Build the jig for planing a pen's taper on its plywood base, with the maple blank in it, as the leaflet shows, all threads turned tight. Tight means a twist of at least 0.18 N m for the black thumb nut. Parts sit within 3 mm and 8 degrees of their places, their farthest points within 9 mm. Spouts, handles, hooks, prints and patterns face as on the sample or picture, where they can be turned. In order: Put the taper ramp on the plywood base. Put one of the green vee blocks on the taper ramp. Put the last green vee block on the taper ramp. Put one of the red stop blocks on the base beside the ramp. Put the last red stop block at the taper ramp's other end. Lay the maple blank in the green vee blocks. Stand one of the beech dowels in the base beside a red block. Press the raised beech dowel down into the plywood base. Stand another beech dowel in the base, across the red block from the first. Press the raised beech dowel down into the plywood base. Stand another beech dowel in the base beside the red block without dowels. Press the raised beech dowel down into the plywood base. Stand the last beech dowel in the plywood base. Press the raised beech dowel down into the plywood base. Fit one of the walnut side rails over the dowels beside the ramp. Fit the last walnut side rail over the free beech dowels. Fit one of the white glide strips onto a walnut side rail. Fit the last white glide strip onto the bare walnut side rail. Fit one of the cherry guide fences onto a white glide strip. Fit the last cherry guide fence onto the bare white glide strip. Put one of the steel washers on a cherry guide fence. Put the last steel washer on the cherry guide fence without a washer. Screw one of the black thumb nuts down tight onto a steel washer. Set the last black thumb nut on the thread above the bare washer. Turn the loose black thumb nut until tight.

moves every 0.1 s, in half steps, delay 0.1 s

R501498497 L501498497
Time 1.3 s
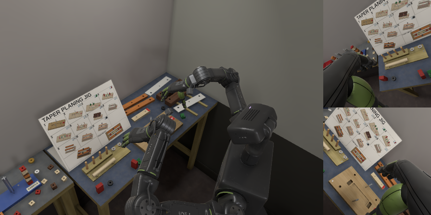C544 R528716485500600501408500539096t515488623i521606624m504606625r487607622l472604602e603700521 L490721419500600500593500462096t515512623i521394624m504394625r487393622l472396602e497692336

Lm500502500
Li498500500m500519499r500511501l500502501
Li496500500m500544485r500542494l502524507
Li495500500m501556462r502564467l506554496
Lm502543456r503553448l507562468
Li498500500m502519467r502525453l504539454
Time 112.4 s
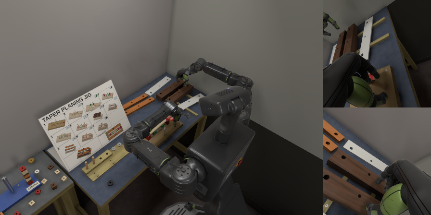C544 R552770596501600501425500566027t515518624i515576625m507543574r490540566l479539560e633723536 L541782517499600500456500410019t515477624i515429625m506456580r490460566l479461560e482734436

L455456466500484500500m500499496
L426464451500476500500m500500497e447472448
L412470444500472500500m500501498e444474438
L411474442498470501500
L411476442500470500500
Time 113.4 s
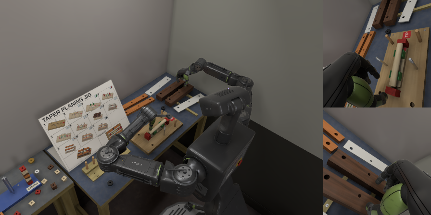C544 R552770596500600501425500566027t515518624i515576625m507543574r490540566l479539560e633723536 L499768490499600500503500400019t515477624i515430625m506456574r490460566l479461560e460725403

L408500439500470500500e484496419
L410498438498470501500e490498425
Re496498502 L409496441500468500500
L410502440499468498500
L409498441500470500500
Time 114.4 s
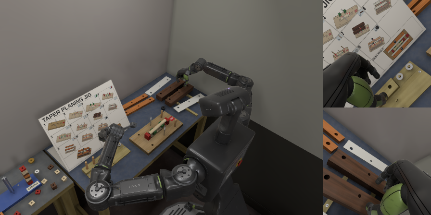C544 R552770596500600501425500566027t515518624i515576625m507543574r490540566l479539560e633723536 L448770458500600499559499419020t515477624i515430625m506456574r490460566l479461560e457724363

L417514444500470500500
L429516451500476500500
L449516466500484500500
L471512480498490501500e501496497
hold
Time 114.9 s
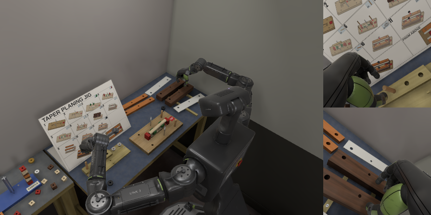C544 R552770596501600501425500566027t515518624i515576625m507543574r490540566l479539560e633723536 L429775446500600499575499434020t515477624i515430625m506456574r490460566l479461560e460726354

L499498498501498502500
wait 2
L501498497
hold
L502500499
hold
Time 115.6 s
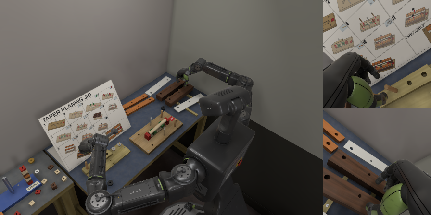C544 R552770596501600501425500566027t515518624i515576625m507543574r490540566l479539560e633723536 L429775445500600499576500435020t515477624i515430625m506456574r490460566l479461560e460725353

hold
hold
L503518496t501495500i500505500
L504536498
L502542499t500496500
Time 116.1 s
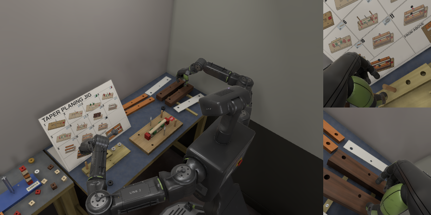C544 R552770596501600501425500566027t515518624i515576625m507543574r490540566l479539560e633723536 L429780446500600499576500435015t515474624i515433626m506456574r490460566l479461560e460727354

L499536498t500496500i500505500
L501520497i500505500
L501506497t500497500i500505500
Lt500496500i500506500
Li501505500
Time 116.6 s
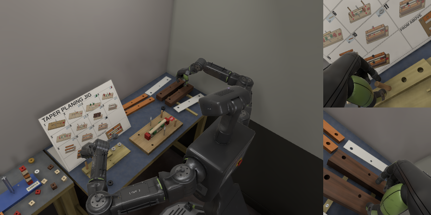C544 R552770596501600501425500566027t515518624i515576625m507543574r490540566l479539560e633723536 L429785446500600499576500435007t515469624i516439626m506456574r490460566l479461560e460729354

Lt500496500i501506500
Lt500496500i501506500
Lt500499500i500502499
Lt500495498i500506497m500500499r500500499l500500499
L501496497t500492497i501509496m500500497r500500497l501500497
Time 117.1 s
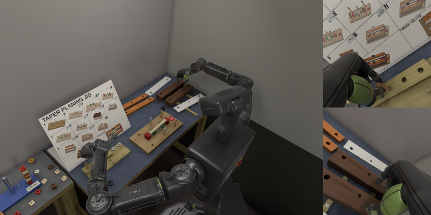C544 R552770596501600501425500566027t515518624i515576625m507543574r490540566l479539560e633723536 L429785446500600499576500435003t515467625i516443626m506456574r490460566l479461560e460729354

L501484497i501508497
L501468497t501491498m500500497r500500497l501499497
L502456499m500500497r500500497l501499497
L508450503500502500500m500500497r500500497
L530460526500508500500m500500497r500500497l500500498
